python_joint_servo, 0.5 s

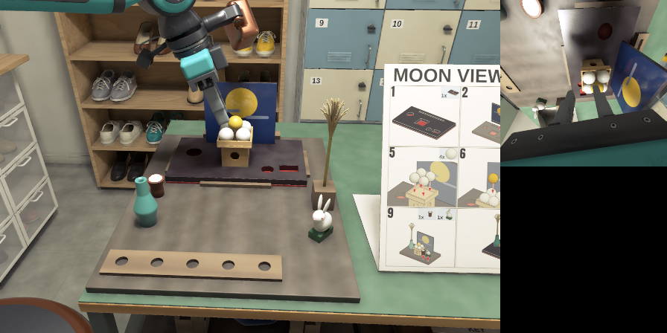R joints -50 -10 106 -8 65 23, 446 416 147, 30 17 -94, -49 87 0, 34. Camera 729 -166 433, -31 79 -53, 93 36 0
arm.servo_j([-0.871, -0.176, 1.855, -0.132, 1.130, 0.396])
arm.gripper.move(0.034)

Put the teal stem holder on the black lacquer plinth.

arm.servo_j([-0.730, -0.398, 2.048, -0.057, 1.106, 0.155])
